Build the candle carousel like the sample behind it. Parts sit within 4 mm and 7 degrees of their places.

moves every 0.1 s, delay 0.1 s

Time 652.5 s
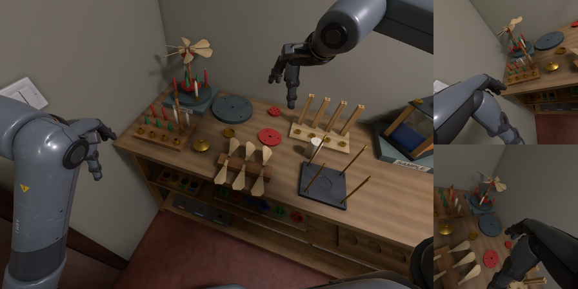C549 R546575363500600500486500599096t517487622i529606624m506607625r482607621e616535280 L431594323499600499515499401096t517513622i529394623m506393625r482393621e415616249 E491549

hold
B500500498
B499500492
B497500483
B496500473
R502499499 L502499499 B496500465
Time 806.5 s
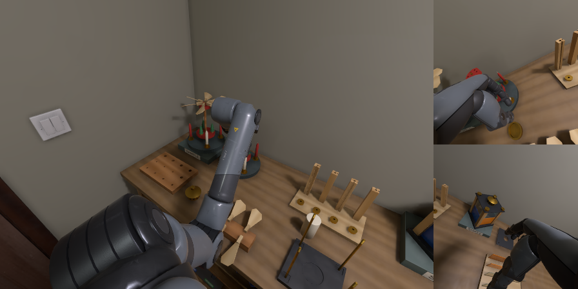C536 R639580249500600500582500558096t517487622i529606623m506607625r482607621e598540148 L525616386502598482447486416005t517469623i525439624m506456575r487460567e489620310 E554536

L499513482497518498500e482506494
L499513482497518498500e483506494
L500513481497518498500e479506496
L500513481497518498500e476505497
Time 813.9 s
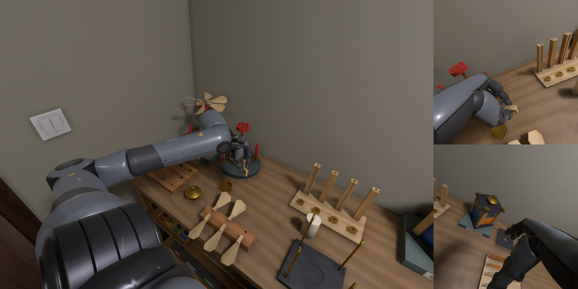C536 R639580249500600500582500558096t517487622i529606623m506607625r482607621e598540148 L524620383518596478449490415000t516463623i524443624m506455563r487458557e424580327 E554536

L498489517500481501500e506497507
L498490517500481500500
L497490517501482501500
L497490517501482501500
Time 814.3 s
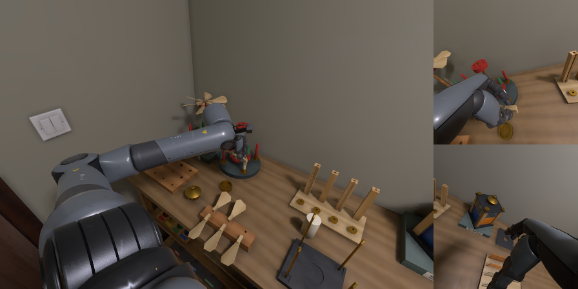C536 R639580249500600500582500558096t517487622i529606623m506607625r482607621e598540148 L523615390523596484475490404000t516463623i524443624m506455563r487458557e427579330 E554536

L498489517501481500500
L498490517500481500500
L498489517500481501500
L498489517501481501500
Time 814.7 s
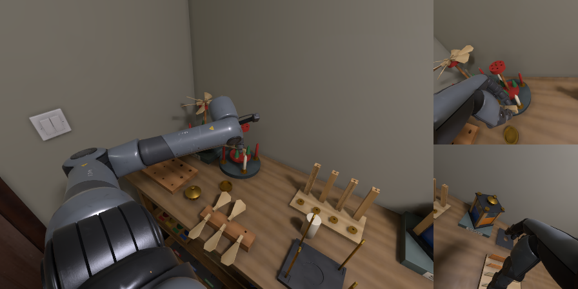C536 R639580249500600500582499558096t517487622i529606623m506607625r482607621e598540148 L522610398526596492503490401000t516463623i524443624m506455563r487458557e432578334 E554536

L498490517501481501500
L498490517500481501500
L498489517500481500500
L498489518501481500500t503492498i499509497r500499499
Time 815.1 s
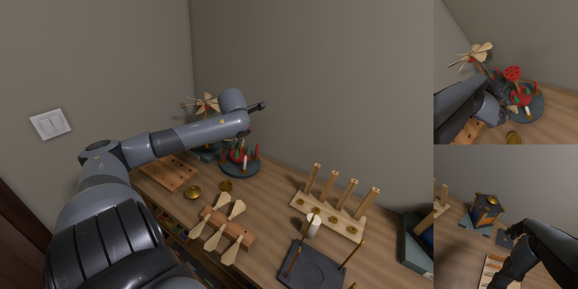C536 R639580249500600500582499558096t517487622i529606623m506607625r482607621e598540148 L521606405526597499529491405000t516463623i524443624m506455563r487458557e437576338 E554536

L498490518501482501500e519494511
L499491518501482501500e521494511
L499491520501481501500
L499491524501481500500
